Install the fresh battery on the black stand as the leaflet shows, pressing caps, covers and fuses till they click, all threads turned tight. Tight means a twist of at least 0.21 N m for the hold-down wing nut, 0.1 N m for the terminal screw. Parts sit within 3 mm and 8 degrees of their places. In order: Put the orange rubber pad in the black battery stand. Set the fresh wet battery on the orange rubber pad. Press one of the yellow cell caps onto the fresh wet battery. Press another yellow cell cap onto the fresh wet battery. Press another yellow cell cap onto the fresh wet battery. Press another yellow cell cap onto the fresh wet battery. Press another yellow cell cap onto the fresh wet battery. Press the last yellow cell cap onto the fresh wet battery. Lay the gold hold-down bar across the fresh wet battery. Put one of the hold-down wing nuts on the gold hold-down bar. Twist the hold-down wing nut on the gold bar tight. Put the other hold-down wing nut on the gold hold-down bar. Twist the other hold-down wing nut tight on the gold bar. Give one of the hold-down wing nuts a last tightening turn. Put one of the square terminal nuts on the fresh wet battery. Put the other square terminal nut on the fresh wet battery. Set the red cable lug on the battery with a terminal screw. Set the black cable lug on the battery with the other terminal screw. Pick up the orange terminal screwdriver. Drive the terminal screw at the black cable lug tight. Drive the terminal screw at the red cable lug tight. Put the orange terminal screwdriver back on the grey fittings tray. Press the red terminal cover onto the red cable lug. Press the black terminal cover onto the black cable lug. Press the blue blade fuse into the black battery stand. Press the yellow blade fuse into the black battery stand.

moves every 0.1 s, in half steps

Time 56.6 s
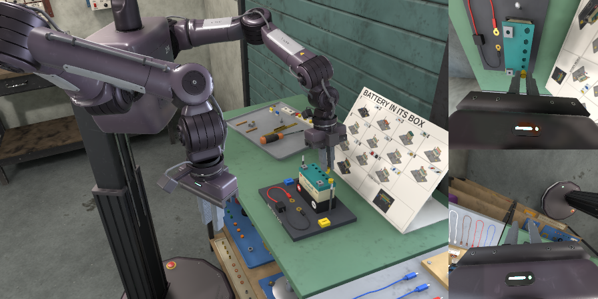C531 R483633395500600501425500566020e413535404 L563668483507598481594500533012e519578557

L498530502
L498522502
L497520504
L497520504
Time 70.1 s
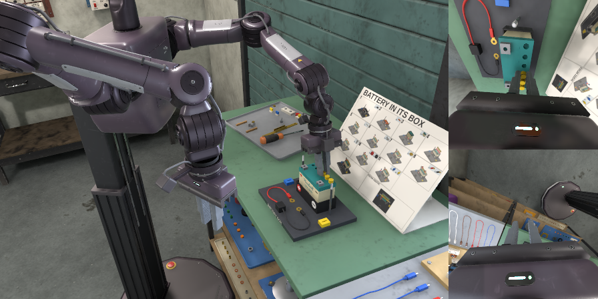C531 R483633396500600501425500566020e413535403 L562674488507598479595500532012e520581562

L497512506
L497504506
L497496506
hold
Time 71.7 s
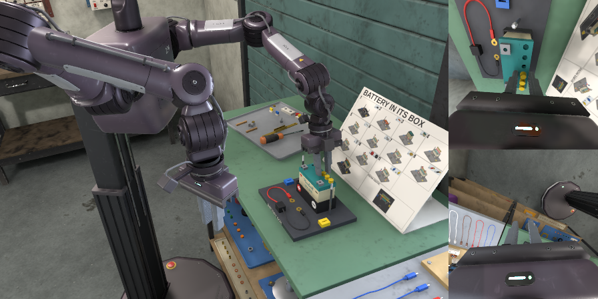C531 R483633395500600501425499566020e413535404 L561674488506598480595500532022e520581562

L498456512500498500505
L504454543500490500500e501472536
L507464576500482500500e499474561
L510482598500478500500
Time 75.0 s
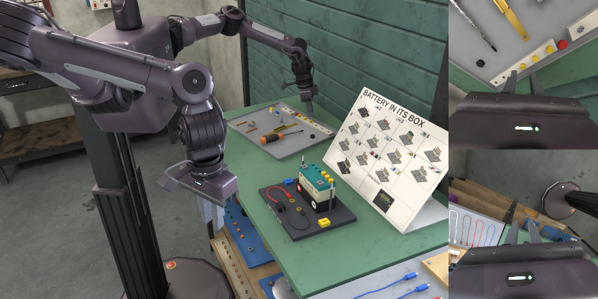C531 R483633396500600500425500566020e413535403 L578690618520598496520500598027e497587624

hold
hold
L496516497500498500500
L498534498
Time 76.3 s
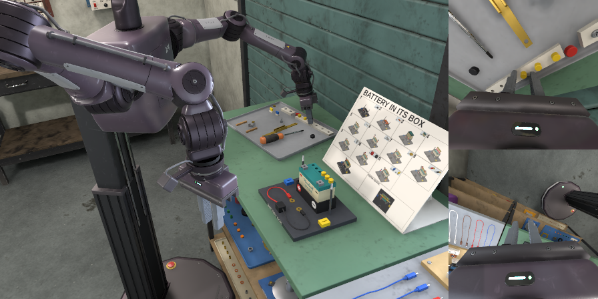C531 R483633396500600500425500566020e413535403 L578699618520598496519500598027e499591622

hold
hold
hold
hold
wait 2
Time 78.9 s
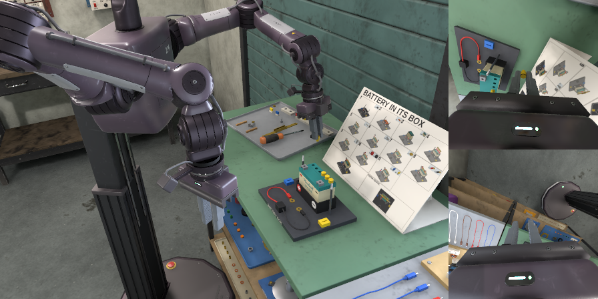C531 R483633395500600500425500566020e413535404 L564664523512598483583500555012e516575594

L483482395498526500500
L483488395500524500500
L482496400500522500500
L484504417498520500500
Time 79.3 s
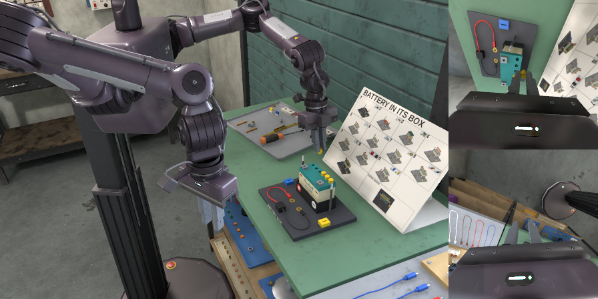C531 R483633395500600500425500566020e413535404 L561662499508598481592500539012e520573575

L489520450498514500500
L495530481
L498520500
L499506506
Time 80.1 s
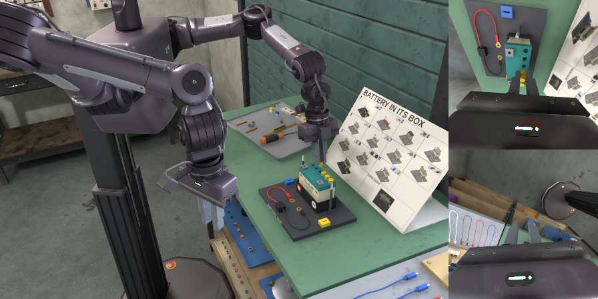C531 R483633395500600501425500566020e413535404 L560667492507598480594500533012e520577569

hold
L499498506
hold
hold
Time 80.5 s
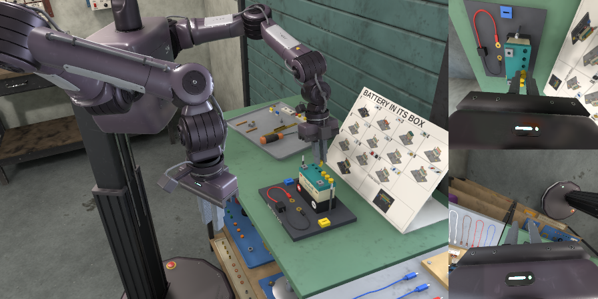C531 R483633395500600501425500566020e413535404 L560667493507598480594500533012e520577569

hold
L498514502
L497528504
L497530504
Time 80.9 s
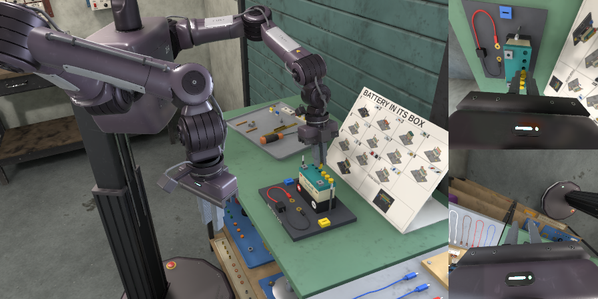C531 R483633395500600501425500566020e413535404 L560670493507598480594500533012e520578569

L498524502500502498500e500506486
L498520502e500508488
L497520504e499514490
L497522504e501512490
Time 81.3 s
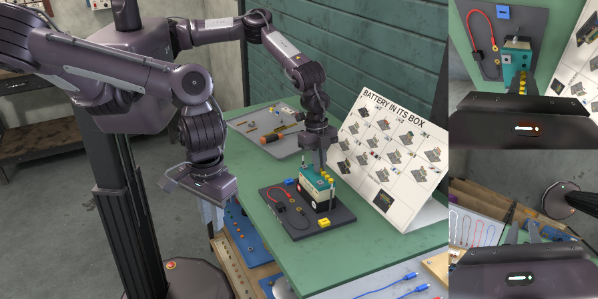C531 R483633395500600501425500566020e412535404 L560674492507598480595499532012e520580568

L497528504e502514488
L497530504
hold
hold
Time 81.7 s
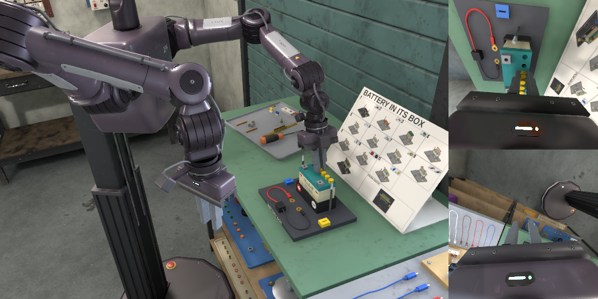C531 R483633396500600501425500566020e413535403 L560674492508598479595499532011e520580567

hold
L495520505
L495512505
L495504505
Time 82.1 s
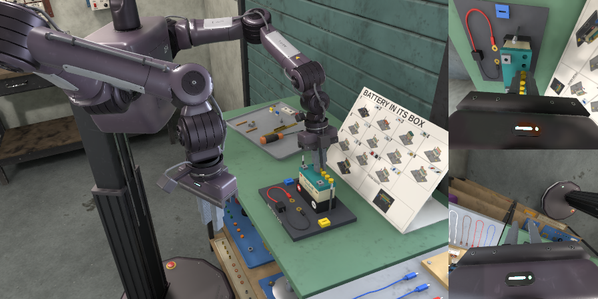C531 R483633395500600501425500566020e413535403 L560674492508598480595499532011e520580567

L495498505
L495496503
hold
hold
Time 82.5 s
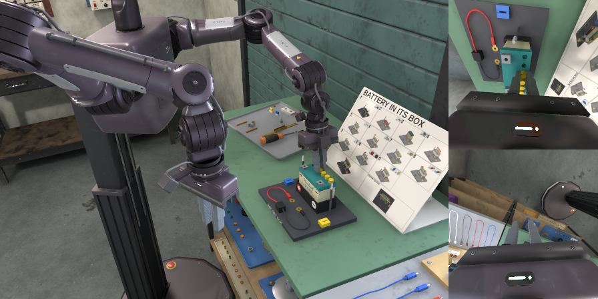C531 R484633395500600501425499566020e413535404 L560674492507598480595500532011e520580568

hold
hold
L497498504500500500511
hold
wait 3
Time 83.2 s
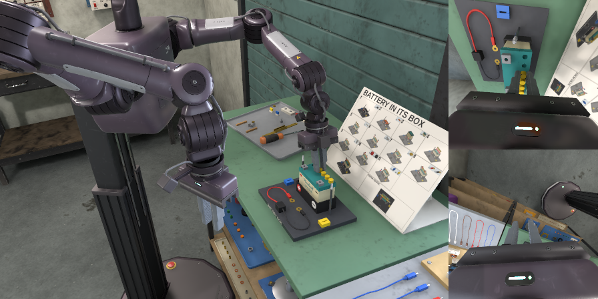C531 R483633395500600501425500566020e413535404 L560674492507598480595500532020e520580568

L497498504
hold
hold
L497476504
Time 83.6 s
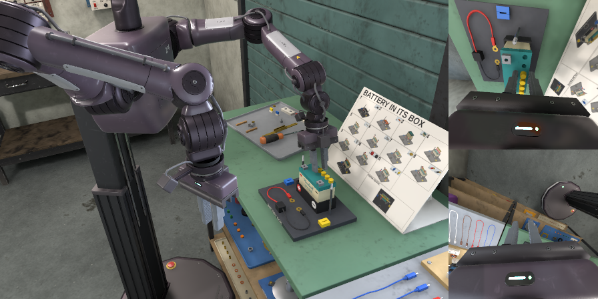C531 R483633395500600501425500566020e413535403 L560674493507598481595500532023e520580568

L498456512500498500505
L504454545500490500500
L507466582500482500500
L510482602500478500500e491488579
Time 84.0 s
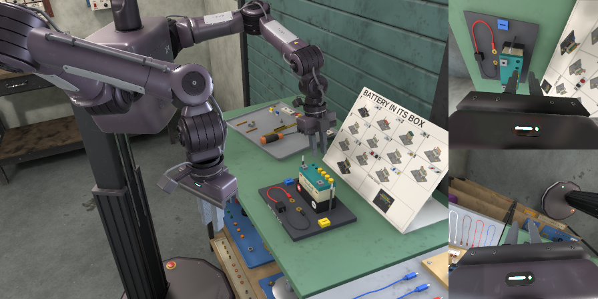C531 R483633395500600501425499566020e413535403 L561665504509598481591499541023e520575577

L509500610500476502500e487496579
L511512611500476502500e483504576
L511516609500476500500e480510572
L509520606500476500500e476512569
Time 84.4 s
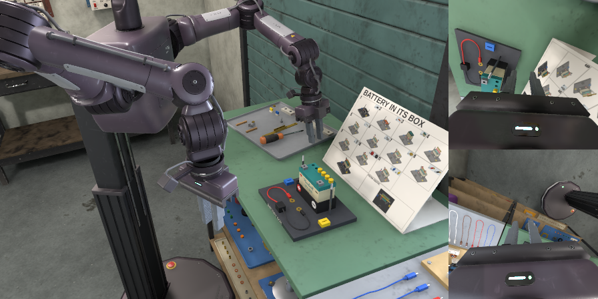C531 R483633396500600501425499566020e413535403 L564668528512598483582500557028e515575596

L507522608500476500500e472512567
L509522608500476500500e471514561
L511522609500476500500e470512554
L509522608500476500500e469510550
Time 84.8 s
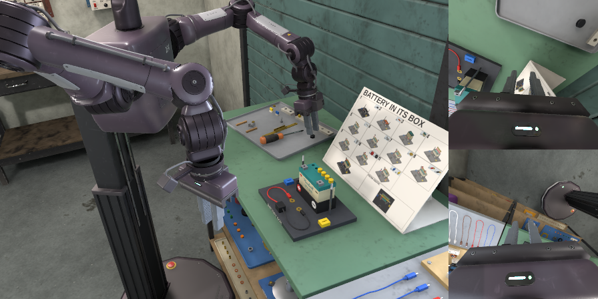C531 R483633396500600501425499566020e413535403 L566673552515598485570500571028e508578611

L509522608500476500500e467512548
L509522608500476500500e468510542
L509524608502476500500
L509522606500476498500
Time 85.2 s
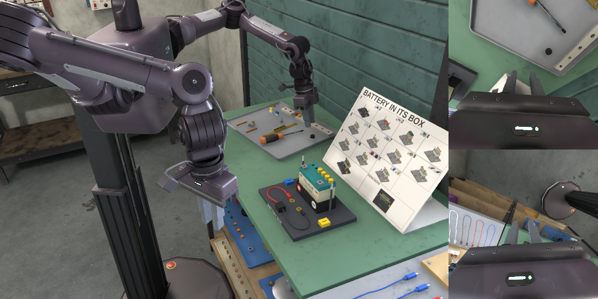C531 R483633396500600500425500566020e413535404 L568678575517598489556500583028e501580621

L509522606500476498500
L509522606500476500500
L509522606500474500500
L509522606500474500500e484506510
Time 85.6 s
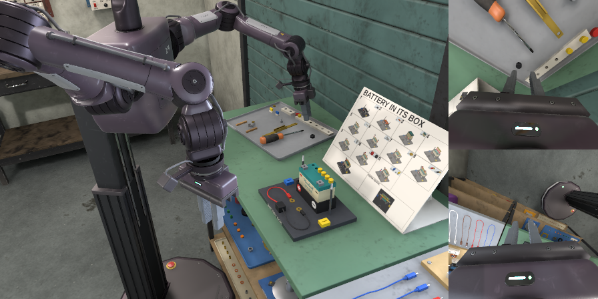C531 R483633396500600500425500566020e413535404 L571683599519598492539500592028e494583627

L509522606500476500500e493506507
L509522604502478500500e498508502
Re506500499 L506522600502478500500e500512500
L507514578500482498500e504512499
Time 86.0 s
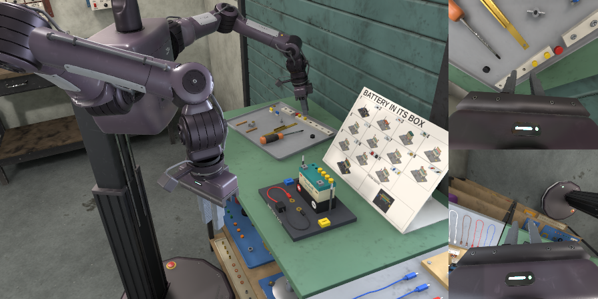C531 R484632396500600500425500566020e413535404 L573688621520598495523500597028e492585629

L502514555500488498500
L500510526500494500500
hold
hold
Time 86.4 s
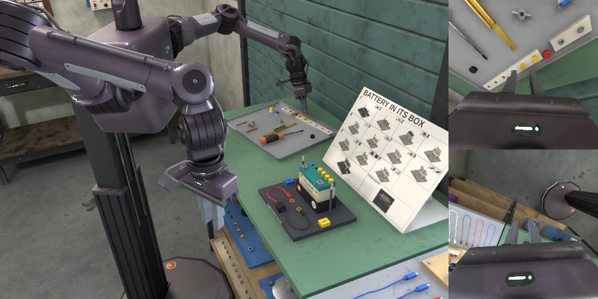C531 R484633396500600500425500566020e413535403 L573690626520598496519500598028e493586628

hold
hold
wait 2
L496498497
hold
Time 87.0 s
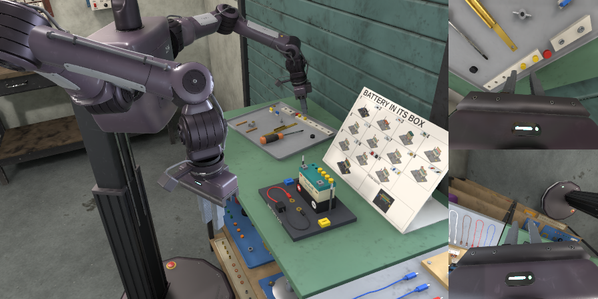C531 R484633396500600500425500566020e413535403 L573690626520598496519500598028e493586628

hold
hold
L498516498
L500534498
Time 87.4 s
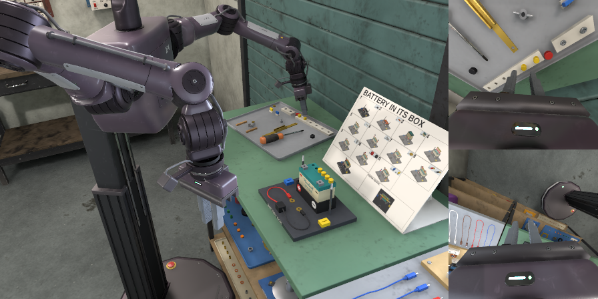C531 R483633396500600500425500566020e413535403 L573693626520598496519500598028e493587628

L500540500502500498500
L498534500
L496518499
hold
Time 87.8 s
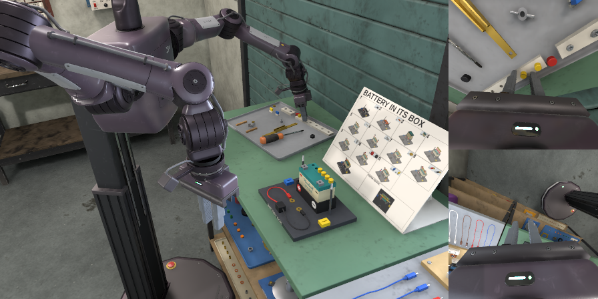C531 R484633396500600500425500566020e413535403 L573699626521598497519499598028e495590626

hold
L498498500500500500473
hold
hold
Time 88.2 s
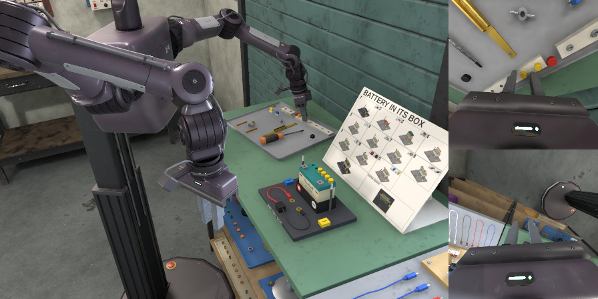C531 R483633396500600500425500566020e413535403 L573699626521598497519499598027e495590626

hold
hold
hold
hold
hold
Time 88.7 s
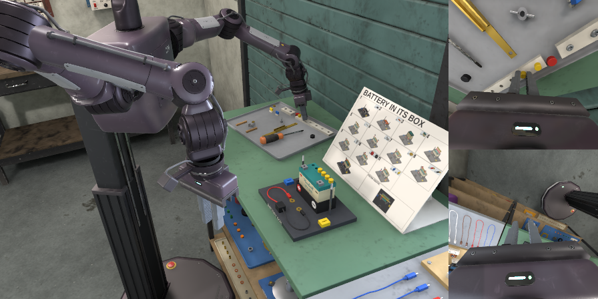C531 R483633396500600500425500566020e413535403 L574699626521598497519499598012e495590626

L496476497
L497454493
L495436475500506500500
L491430450500512500500
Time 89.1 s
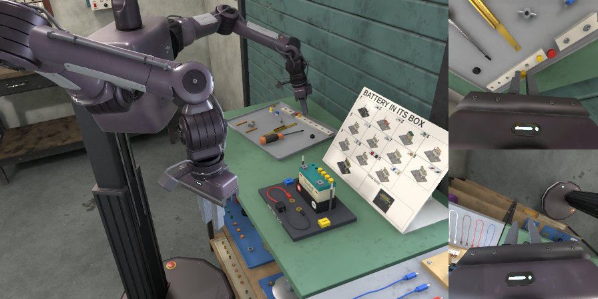C531 R483633396500600500425500566020e413535403 L573689622521598496522499598012e492587629

L489442424500516500500e495472503
L487464405500522500500
L486476397500524502500
L487476395500524502500
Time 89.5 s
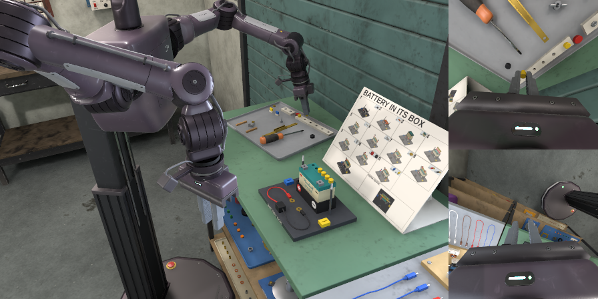C531 R483633396500600500425500566020e413534403 L571681601519598493538499593012e492582629

L486474397500524500500
L484474399498524500500e523488477
L484474399498524500500e528484474
L486474399500524500500e533488468
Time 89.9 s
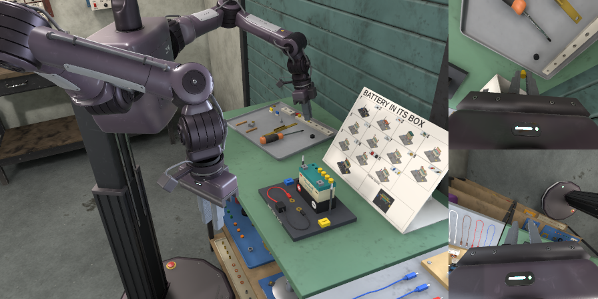C531 R483633396500600500425500566020e413535404 L568675579518598489554499584012e496580625

L486476397500524500500e535492465
L484478399500524500500e536490461
L486476399500524500500e539488451
L486474399498524500500e538486449
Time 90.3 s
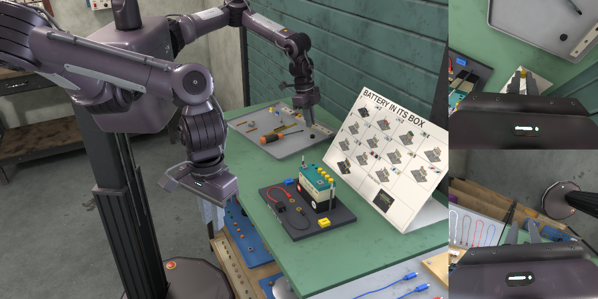C531 R484633396500600500425499566020e413535403 L566670556516598486568499573012e504577617

L484474399498524500500
L484474399500524500500
L484476399500524500500
L486476399500524500500
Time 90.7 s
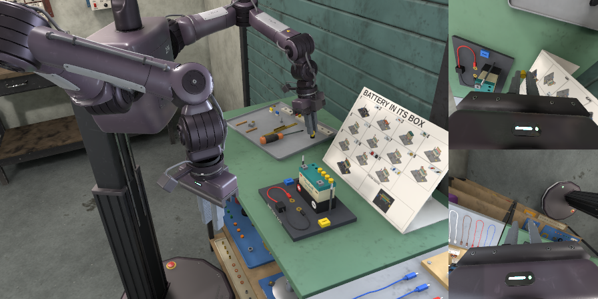C531 R483633396500600500425500566020e413535404 L562665534513598484581499559012e511575605

L486478399498524500500e530486428
L486482399498524500500
L486486399500524500500
L484494401500524500500
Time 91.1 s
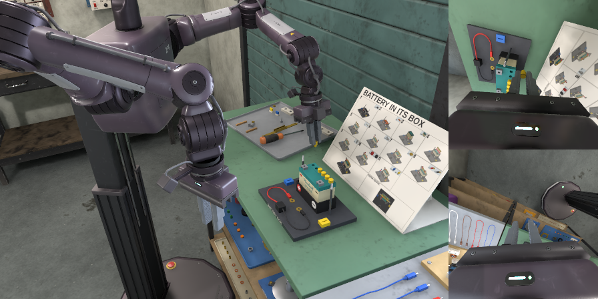C531 R483633395500600501425500566020e413535403 L560662511509598481590500543012e517573588

L487500409500522500500
L488506426498518500500
L492518456498510500500
L496528487e502508474
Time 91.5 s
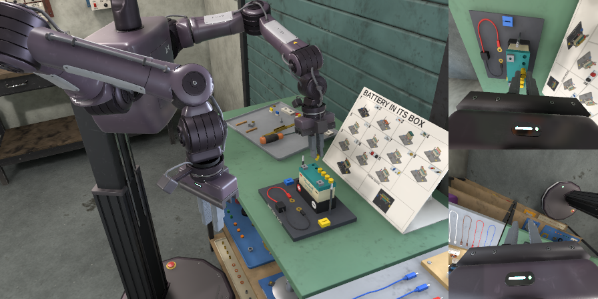C531 R483633395500600501425499566020e413535403 L558665497507598480594500533012e520575575

L498520502e502508488
Le501506492
hold
hold
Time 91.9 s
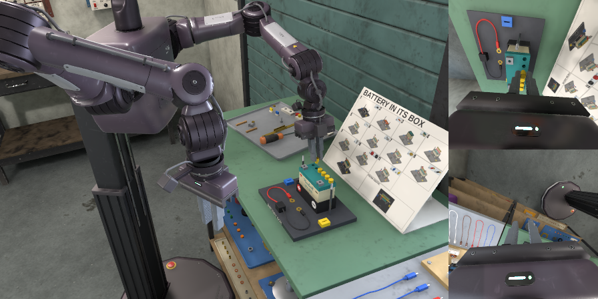C531 R483633396500600501425500566020e413535404 L558667497507598480594500533012e520575574

L498498500
hold
L497500504
L499500506
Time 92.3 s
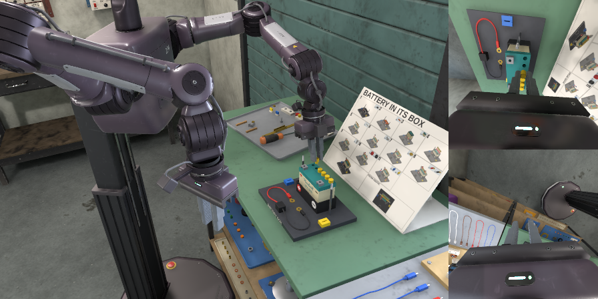C531 R483633395500600501425500566020e413535404 L558667497507598480594500533012e520575574

hold
hold
hold
L497514504500502500500
L497528504
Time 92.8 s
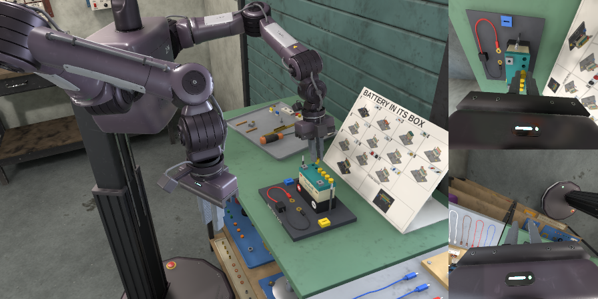C531 R483633395500600501425500566020e413535404 L558667497507598480594500533012e520576574

L497528504
L499522504
L497520504
L497520504
